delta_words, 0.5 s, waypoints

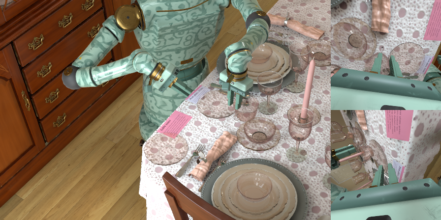R -25 1348 1513, 78 56 -28, -53 83 19, 13. L 138 1305 1389, -6 100 -6, -73 0 68, 22. Camera 1400, -6 69 72, 100 8 0

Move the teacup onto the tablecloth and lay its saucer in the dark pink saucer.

R right 0 tipaway 0 L right 4 down 41 near 15 tipaway 0
